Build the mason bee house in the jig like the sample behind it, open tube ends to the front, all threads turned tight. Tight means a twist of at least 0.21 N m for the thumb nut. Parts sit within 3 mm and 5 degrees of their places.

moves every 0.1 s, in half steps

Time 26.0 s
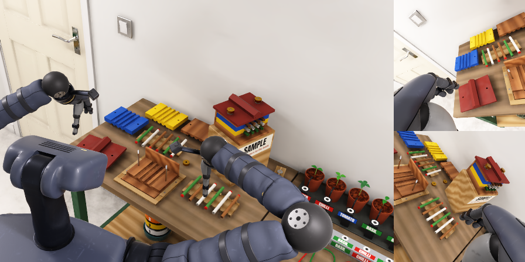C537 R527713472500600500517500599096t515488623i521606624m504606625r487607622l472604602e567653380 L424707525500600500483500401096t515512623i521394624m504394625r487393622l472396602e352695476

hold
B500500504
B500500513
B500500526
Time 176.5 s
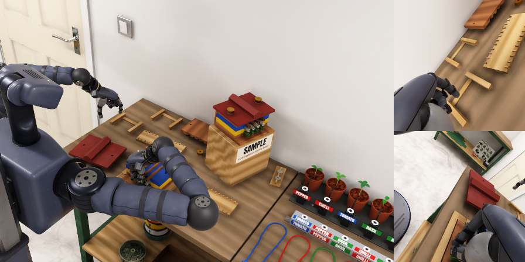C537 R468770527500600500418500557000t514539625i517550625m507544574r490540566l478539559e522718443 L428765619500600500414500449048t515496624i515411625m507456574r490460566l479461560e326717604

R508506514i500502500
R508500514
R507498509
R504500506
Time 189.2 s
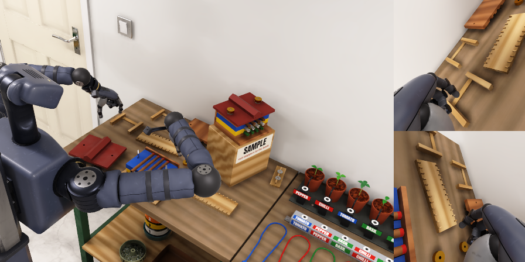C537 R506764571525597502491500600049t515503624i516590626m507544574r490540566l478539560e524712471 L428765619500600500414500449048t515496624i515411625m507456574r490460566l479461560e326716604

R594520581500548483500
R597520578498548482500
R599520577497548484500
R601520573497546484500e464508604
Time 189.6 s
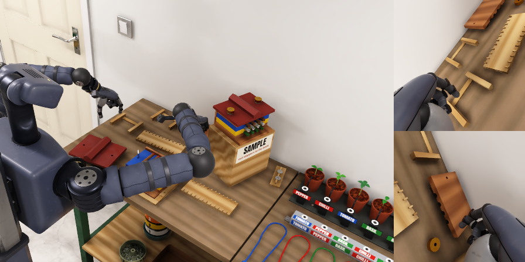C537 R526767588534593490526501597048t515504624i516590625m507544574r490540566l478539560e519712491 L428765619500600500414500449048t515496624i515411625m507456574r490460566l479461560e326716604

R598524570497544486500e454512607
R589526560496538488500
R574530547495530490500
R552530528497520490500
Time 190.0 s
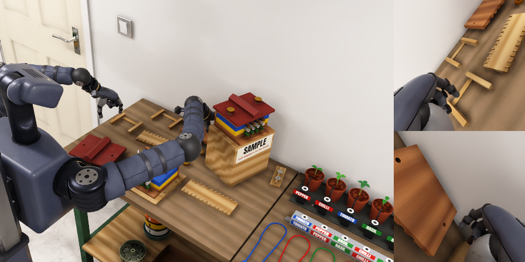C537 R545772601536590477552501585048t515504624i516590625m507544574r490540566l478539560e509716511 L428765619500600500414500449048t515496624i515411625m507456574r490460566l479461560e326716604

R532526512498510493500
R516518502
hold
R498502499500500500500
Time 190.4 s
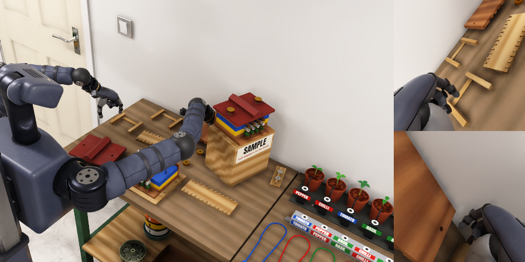C537 R549776602538589474556500583048t515504624i516590625m507544574r490540566l478539560e506719515 L428765619500600500414500449048t515496624i515411625m507456574r490460566l479461560e326716604

hold
R500502500 L502500501
R500516500 L516500504496498499500
R499528502 L535500509495496496500
R496532505 L558502515491492495500
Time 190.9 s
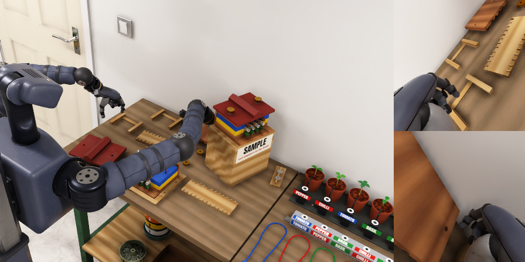C537 R549779602538589474556500583048t515504624i516590625m507544574r490540566l478539560e505721516 L432765620502600498415500448048t515496624i515411625m507456574r490460566l479461560e329716605

R492524505502502501500 L577506522488490491500
R484514503504504506500 L589510524484488490500
R478502501507506511500 L595512526485488488500
R475500499510508514500i500499500 L597510527485488488500e587516502
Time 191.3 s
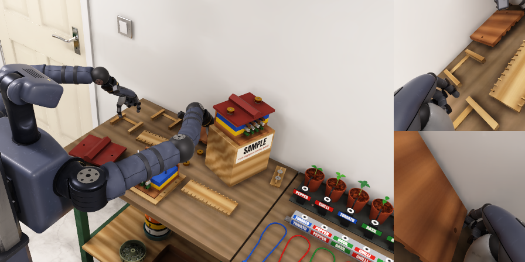C537 R546782603533591476558500581048t515504624i515590625m507544574r490540566l478539560e505723516 L450767624509599488419500441048t515496624i515411625m507456574r490460566l479461560e346720608

R473498499512510515500 L598508528485488488500e589512496
R473498499512510515500i499499500 L598508528486486486500e591514491
R473498499512508513500 L598506528486486486500
R473498499512508513500 L598504528486486486500
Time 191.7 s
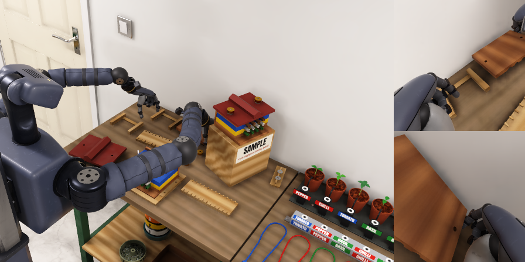C537 R540782603522596482564500577048t515504624i515589625m507544574r490540566l478539560e508723513 L472768630519596478425499434048t515496624i515411625m507456574r490460566l479461560e366723606

R474498497512510515500e510492489 L597506527488488485500
R472500496512510515500i501500500 L591508525490488486500
R473498499512508513500 L578510520492490488500
R475500497510508512500 L555512512495492492500
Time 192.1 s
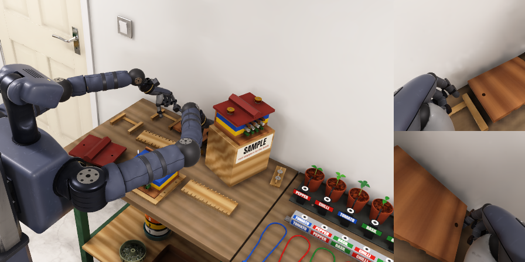C537 R533782603511599490569499572048t515504624i515589625m507544574r490540566l478539560e510722509 L491770635530591471431500428048t515496624i515411626m507456574r490460566l479461560e387727598

R477498498509506510500 L534514506498494495500
R485498499504504506500 L514510503
hold
hold
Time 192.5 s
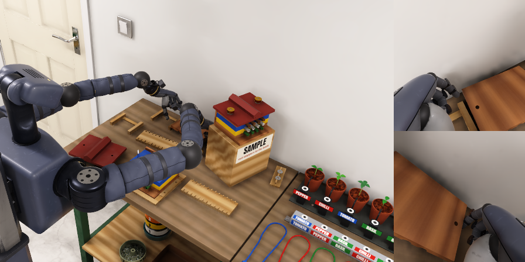C537 R530782603506600494571500570048t515504624i515589625m507544574r490540566l478539560e511722508 L496772636532590471432500426048t515496624i515411626m507456574r490460566l479461560e393729594

L499500502
hold
hold
R505498498503498503500 L503504499498496499500
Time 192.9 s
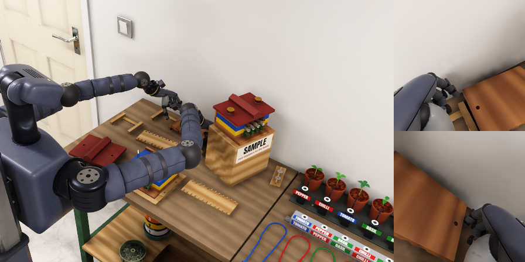C537 R530782603506600493571500570048t515504624i515589625m507544574r490540566l478539560e511722508 L496772636532590471433500426048t515496624i515411625m507456574r490460566l479461560e393729594

R510494495508494507500 L504510500498490499500
R518492498511494510500 L504518500499490497500
R522490504511494510500 L504522500499490497500
R519492511511496510500 L502526501498492499500
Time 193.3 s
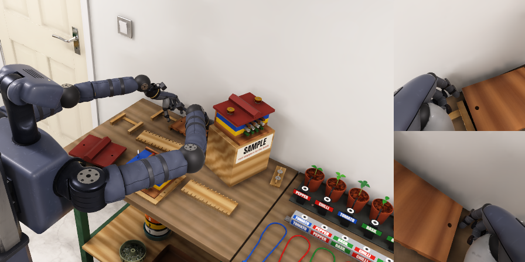C537 R533781603500600500568500573048t515504624i515589625m507544574r490540566l478539560e513723504 L497775636536589472438500422048t515496624i515411626m507456574r490460566l479461560e393730594

R515494516509498510500 L503524499498494499500
R512498515508500507500 L505518498
R508498514505500504500 L506512496
R498498512503500503500 L509506493
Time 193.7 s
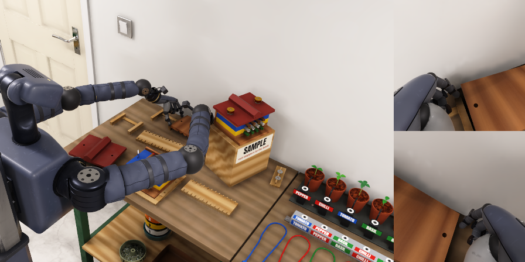C537 R536780606494600506568500574048t515504624i515589625m507544574r490540566l478539560e513725505 L498779636537589472440500420048t515496624i515411626m507456574r490460566l479461560e394732593

R489498513 L512502490
R487500512 L512500490
R488500510 L510500489t503500501
Rt505500501 Lt505499501
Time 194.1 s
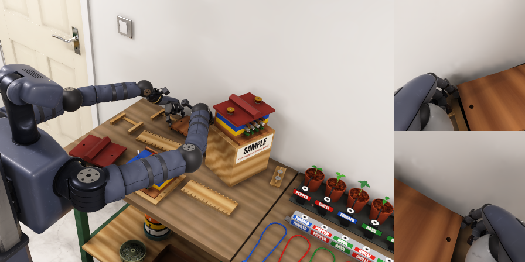C537 R534780608493600506568500574047t510504624i515589625m507544574r490540566l478539560e512725507 L500780634536589472440500420048t510496624i515411625m507456574r490460566l479461560e396732592

R490498505500500500500t507500501 L506500489t507499501
R483488500t508500501 L499492487
R472476496499500497500t510500500 L487482483497498497500t506498500i501503500m500500499e462486527
R454462487498498495500t511500500 L468472476496498492500t505493500i501508500m500500497r500500497l500500498e431480543
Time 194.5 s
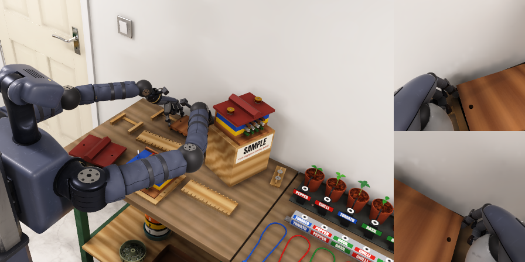C537 R533778607494600505568500574047t509505624i515589625m507544574r490540566l478539560e513723506 L498778633536589472440499420047t509496624i514411625m507456574r490460566l479461560e391731595

R437454479496498492500t512500500 L450466467495498492500i502509500l501500497
R424450470495498492500t512500501e510456478 L436464455493498491500i501506501m500500497r500500497
R418450463494498493500t511500501e509458482 L430464447491498490500t507498501i501501500m500500497r500500497l501499497
R416450456494498493500t512500501e508460477 L429466440491500490500t508500501i501499500m500500497
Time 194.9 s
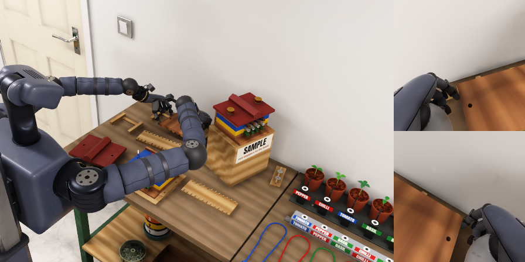C537 R520768600500600501566499575047t513504624i515589625m507544574r490540566l478539560e515716501 L485772626542586470442500418040t507491624i514416626m507456570r490460562l479461556e371727604

R417450452494498493500 L432464435493500491500t508501501i501498500r500499498
R422456446494498493500t512500500i501500501 L435464429493498491500t508502501i501498500r500499500
R427456443496498494500 L440462427495498492500t508503501i501498500m500500501r500500501l500500501
R434458437t508499500i501498500 L446464420i501498500m500500502r500500502l500501502
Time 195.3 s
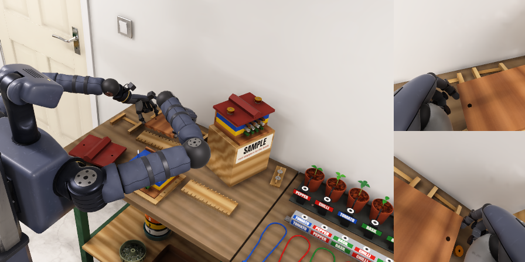C537 R505759589506600498565498576047t513504624i515590626m507544574r490540566l478539560e517709495 L470765613547582468444501417041t506491624i514414625m507456569r490459561l479460555e352725607

R440462431498498499500t504504500i501494500m500500499r500500499l501500499 L455462415495500496500i501498500m500500503r500500502e457484501
R451466424499498502500t503510501i501489500m500500497r500500497l501500497 L463460410496498499500r500500502e468480501
R461470420501498503500t504514500i502487500e514480445 L471462406t509503500l500500501e487480500
R472474415502498505500t505509500i502492500m500500497r500500497l501500497e516488433 L480464403501498503500m500500501r500500501
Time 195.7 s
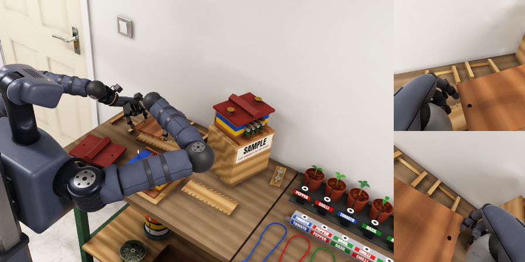C537 R496751573506600498564497577038t510510624i514582626m507544571r490540564l479539557e520705485 L461757597548581468445500416042t508492624i513413625m507456572r490459564l479461557e344722608

R479478413502498507500t506503500i501499500m500500497r500500497l501500497e514492426 L488466400502498505500i502498500r500500501l500500501
R488486410504496508500t506498500i501503500m500500497r500500497 L495468398504500506500t507503501
R493492408505496510500t506496501i501504500m500500497r500501498l500501498 L500472396504500506500m500500501
R500500408507498511500t506495501i501504500m500500499 L506478396505500508500
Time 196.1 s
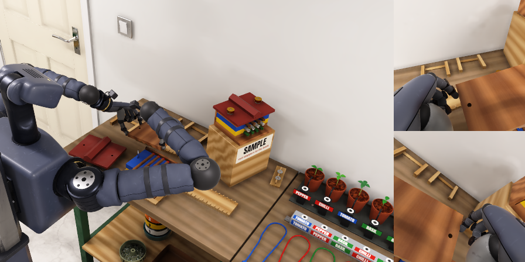C537 R494748554501600501562498578035t509513624i514582625m507544568r491540560l479539554e523706466 L458752577545585472447500415043t509493624i513412625m507456572r490460564l478461558e352717607

R503508412507498511500t506495501i501505500m500500501r499501501l500501501 L511488400505500510500e588462486
R505522423505498510500t507495500m500500502l500500502 L515502414505500508500
R504532442504498508500t507495500i501504500m500500503r500500502 L515516431504500506500
R502534467502498505500r500500502l500499502 L510524457
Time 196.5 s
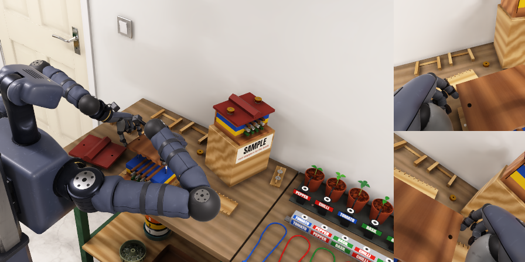C537 R496752537495600505562499579039t508510624i514585625m507544569r490541562l479540556e522713445 L460752560540589476448500415044t509493624i513412625m507456573r490460564l478461558e368712605

R497528486500498504500m500500502r500500502 L506524479499500502500
R492516497t507496501m500500502r500500502l500499502 L503516491
R493506502i502503500
hold
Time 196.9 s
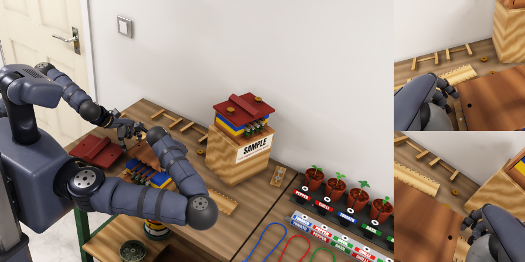C537 R496756535494600505561500579041t508509624i514586625m507544572r490541564l478539558e522715441 L460756558539589476448500415044t508493624i513412625m507456573r490460564l478461558e371713604

Rt507496500r500500501
Rm500500501
R491500501502500501500 L502498494501502498500
R490500498504500500500 L501496492503502499500
R491498497 L500496489
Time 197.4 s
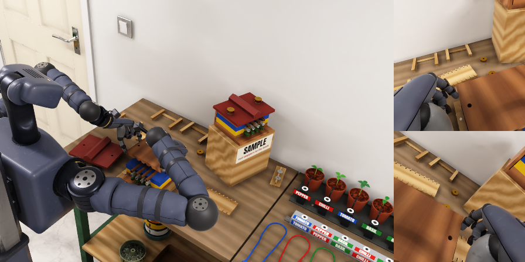C537 R496756535494600506561499579042t508508624i514587625m507544573r490540565l478539558e521715440 L460755558538589477448500415044t509493624i513412625m507456573r490460564l478461558e371713604

R491498497 L502496488503500497500
R492504499502500501500 L503502492
R493508502 L504506495
R493510502 L504510495
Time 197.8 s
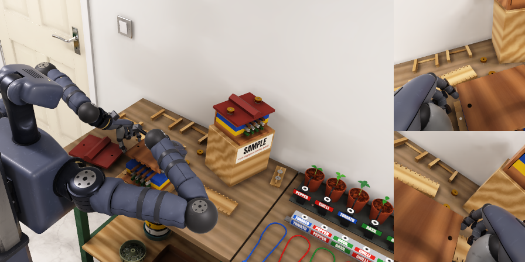C537 R496756534494600507562498579042t508508624i514587625m507544573r490540565l478539558e521716439 L460756557539589478448502415044t508493624i513412625m507456573r490460564l478461558e372713604

R493512502 L504510495
R493512502 L504510495
R493510502 L504508495
R493506502 L504506495
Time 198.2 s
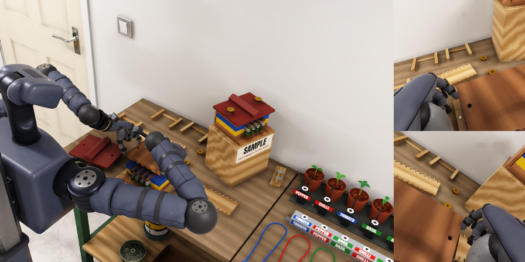C537 R496759534494600507562498579042t508508624i514587625m507544573r490540565l478539558e521716439 L460758557539589478448502415044t508493624i513412625m507456573r490460564l478461558e372715604

hold
hold
hold
R493512502 L502510494
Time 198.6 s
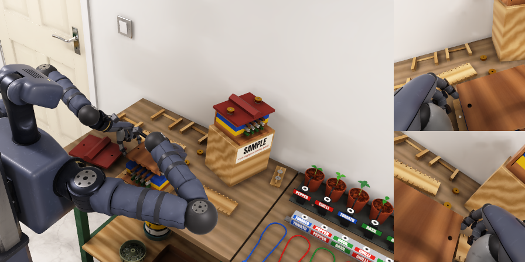C537 R496759534494600507562498579042t508508624i514587625m507544573r490540565l478539558e521716439 L460759557539589478448502415044t508493624i513412625m507456573r490460564l478461558e372715604

R491522501 L502522494
R491528501 L503528497
R493528502 L503526497e502512501
R493526502e501502503 L504526495e504510501
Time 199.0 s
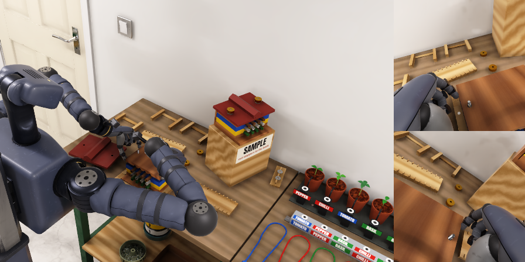C537 R496765534494600507562498579042t508508624i514587625m507544573r490540565l478539558e521718439 L460765557539589478448502415044t508493624i513412625m507456573r490460564l478461558e372718604

R493522502 L502522494
R497512501 L501512498
R501506498 L496504500
R507502494 L490500505
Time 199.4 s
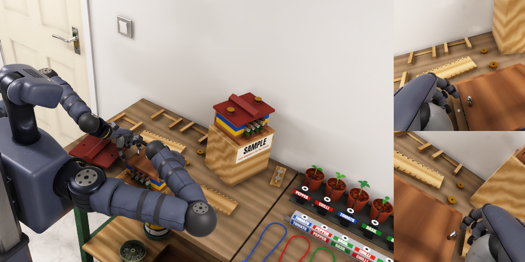C537 R496767534494600507561498579043t511507624i515588625m507544573r490540565l478539558e521718438 L459767557539589478447502415045t511494624i515412625m507456573r490460564l478461558e371720604

R513500488 L484500509r500500501
R518498485t504497500i500501500m500500501r500500501l500500501 L479498511t503502500i500499500m500500501r500500502l501500501
R522492487t501498500 L479494511
R519480494501498498500 L487482506
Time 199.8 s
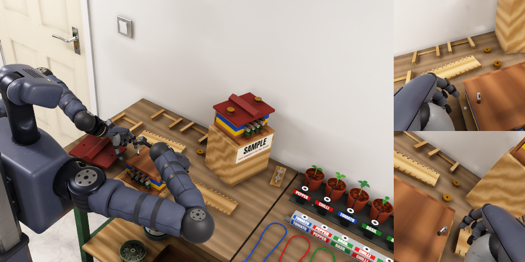C537 R500766531494600507561498579047t515504624i515589625m507544574r490540566l478539559e519719433 L455766559540589478447502415047t515495624i515411625m507456574r490460566l479461559e366720606

R517464500501496498500 L499466502
R525440507498490499500 L508446496e505460498
R531422514496486499500 L514428490e515450493
R527408520497482497500 L516412491e514442490
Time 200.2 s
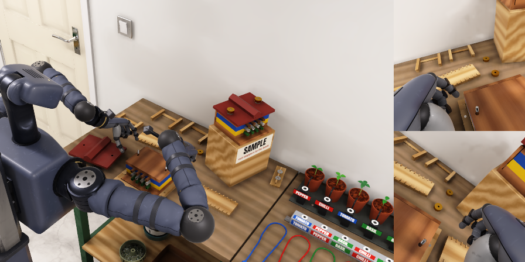C537 R506753533494600506555498584047t515504624i515589625m507544574r490540566l478539559e519717432 L457753558540589478448502415047t515496624i515411625m507456574r490460566l479461559e367713605

R514402526497478497500 L514408492e510442489
R490402533497478497500 L511416493e509448488
R467406537498478495500 L509428493
R448414536498480495500 L508452495
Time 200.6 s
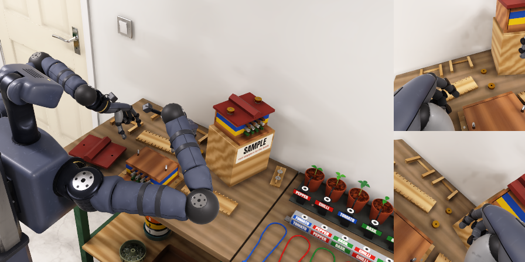C537 R502732540497600503540498592047t515504624i515589625m507544574r490540566l478539559e521710442 L459736557540589478448502415047t515496624i515411625m507456574r490460566l479461559e369702603

R436422536497482497500e505450572 L508476495
R427432537497484497500e499442572
R420440537497486497500 L500498500
R420450532499486497500
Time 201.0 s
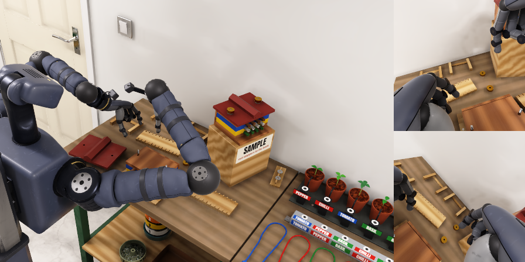C537 R486718547499600500529500596047t515504624i515589625m507544574r490540566l478539559e521698458 L460734556539589478448502415047t515496624i515411625m507456574r490460566l479461559e371700602

R426462528499488497500
R444484520500492500500
R465500513500496500500
R485504505
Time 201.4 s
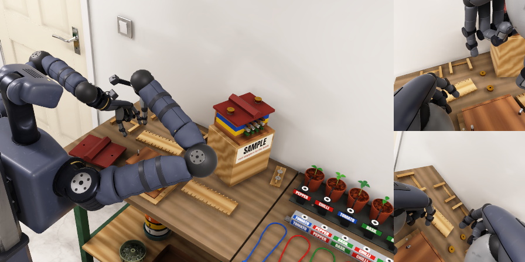C537 R476715551500600500524500597047t515504624i515589625m507544574r490540566l478539559e520692468 L460734556540589478448502415047t515496624i515411625m507456574r490460566l479461559e370700602

R495502502500498500500
hold
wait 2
B500500503
B500500509
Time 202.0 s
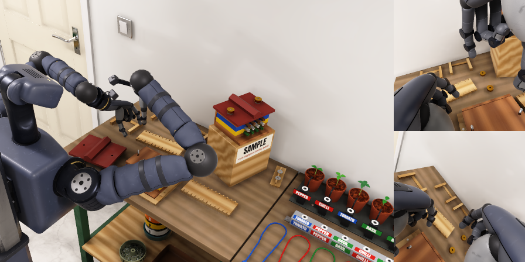C537 R476715552500600500523500597047t515504624i515589625m507544574r490540566l478539559e519692469 L460735556540589478448502415047t515496624i515411625m507456574r490460566l479461559e370700602

B500500517
B500500524
B500500531
L497500501 B500500537
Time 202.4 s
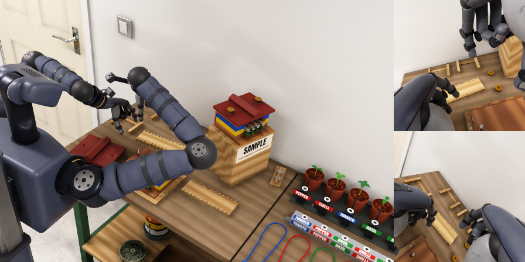C537 R471715557500600500517500599047t515504624i515589625m507544574r490540566l478539559e520692478 L455735561541589481453502412047t515496624i515411625m507456574r490460566l479461559e362700601

B500500543
B500500549
R497498501 B500500554
B500500559
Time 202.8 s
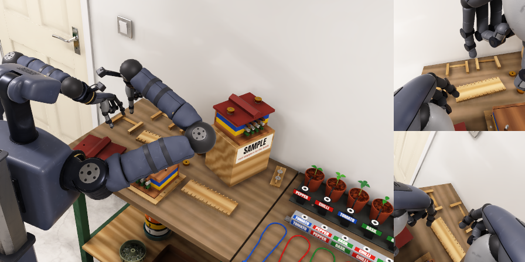C537 R459715569500600500503500600047t515504624i515589625m507544574r490540566l478539559e519692497 L442735570543589487466502406047t515496624i515411625m507456574r490460566l479461559e345700596

B500500564
R498500499 B500500569
B500500573
L497500501 B500500576
